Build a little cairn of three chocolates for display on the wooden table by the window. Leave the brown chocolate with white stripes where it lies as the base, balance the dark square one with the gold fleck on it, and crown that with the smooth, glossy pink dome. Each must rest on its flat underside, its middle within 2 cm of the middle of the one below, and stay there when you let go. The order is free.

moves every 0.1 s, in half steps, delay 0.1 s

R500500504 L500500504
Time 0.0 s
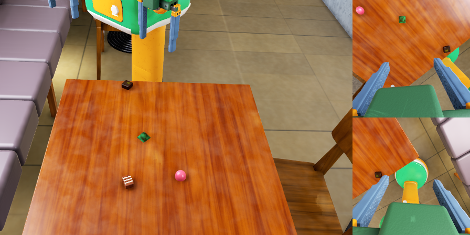C543 R432623483500600500420500559080e424582530 L499622445500600500419500558080e524580486

L500502504500502500500
L496516504504508500500
L490540503510520501500
L481564507514536503500e513534465
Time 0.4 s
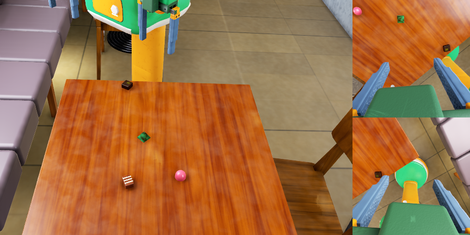C543 R432623483500600500420500559080e424582530 L499624445500600502421499562080e524581485

L475586514517548507500e522550456
L470604524521558514500e526564454
L465612539522566522500e532578456
L462614555520570532500e537588465
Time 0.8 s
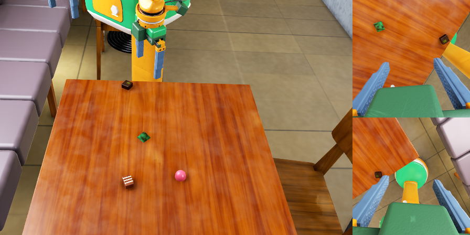C543 R432623483500600500420500559080e424582530 L493644448497599517450484585080e528590477

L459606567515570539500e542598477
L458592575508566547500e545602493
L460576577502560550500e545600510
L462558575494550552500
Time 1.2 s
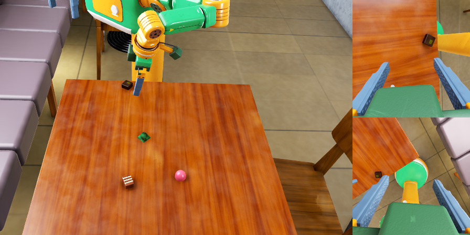C543 R432623483500600500420500559080e424581530 L484666462482593531504469595080e536610472

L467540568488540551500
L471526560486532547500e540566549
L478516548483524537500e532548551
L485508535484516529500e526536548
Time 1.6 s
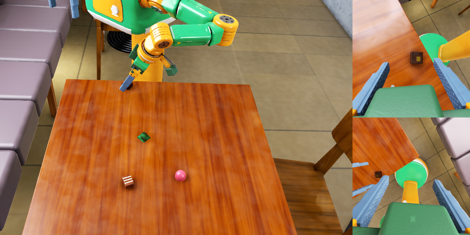C543 R432623483500600500420500559080e424582530 L477675476459586532539485591080e545628480

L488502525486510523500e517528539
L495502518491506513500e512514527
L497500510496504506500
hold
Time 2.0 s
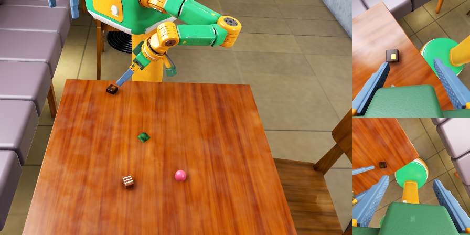C543 R432623483500600500420500559080e424582530 L475675480450582527547500588080e549634488

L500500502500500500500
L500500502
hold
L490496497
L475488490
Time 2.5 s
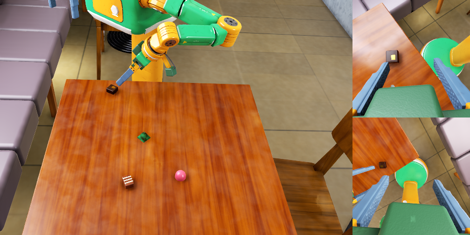C543 R432623483500600500420500559080e424582530 L475675480449582527547500588080e549634489

L457492481500502500485
L444506474
L452524476500500500475
L475536488
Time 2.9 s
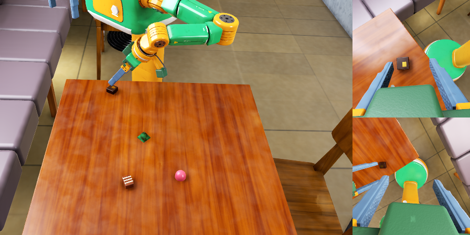C543 R432623483500600500420500559080e424582530 L467675476450582528548499588065e544626478

L494538498498498502488
L500530502
L500520502
L500514502e496494496
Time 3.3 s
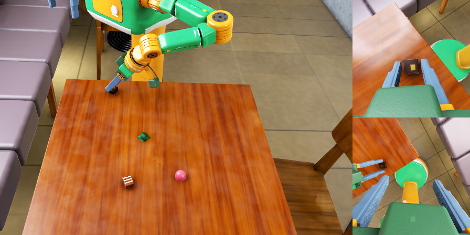C543 R432623483500600500420500559080e424582530 L464682474450582527548500588035e541623475

L500508502e496494496
Le498496498
hold
hold
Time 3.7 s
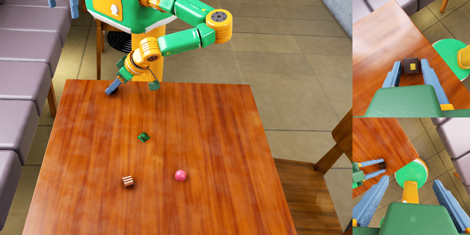C543 R432623483500600500420500559080e424581530 L464684474450582527547500588035e541622474

hold
hold
L500498504
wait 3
L500500502500500500497
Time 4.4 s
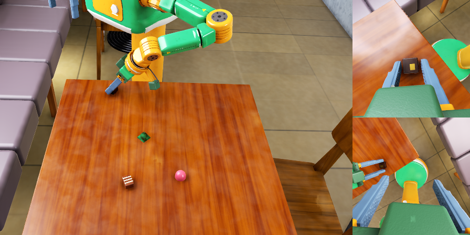C543 R432623483500600500420500559080e424581530 L464684474450582527547500588035e541622475

hold
L500500504500500500497
hold
L500500502500500500497
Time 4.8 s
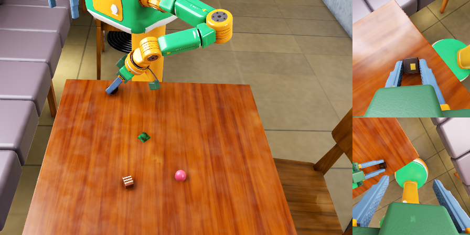C543 R432623483500600500420500559080e424581530 L464684474450582527547500588029e541622475

hold
hold
L498500502500500500497
L498500502500500500490
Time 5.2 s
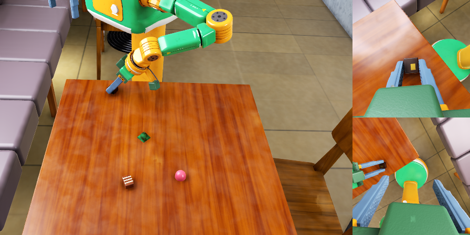C543 R432623483500600500420500559080e424581530 L464684474450582527547500588026e541622475

hold
L500500504500500500505
hold
hold
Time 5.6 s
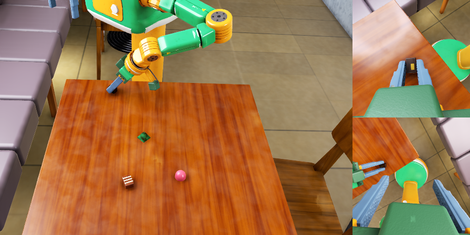C543 R432623483500600500420500559080e424581530 L464684474450582527547500588019e541622474

hold
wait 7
L500500502498500500504
hold
L500498502500500500497
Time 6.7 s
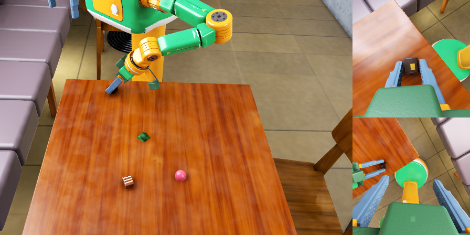C543 R432623483500600500420500559080e424581530 L464684474450582527547500588030e541622474

hold
hold
hold
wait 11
L500500502500500500503
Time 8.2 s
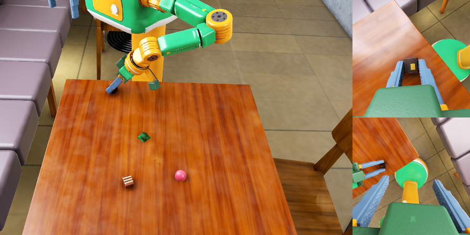C543 R432623483500600500420500559080e424581530 L464684474450582527547500588026e541622474

hold
L500500502500500500497
hold
L500500504498500500497
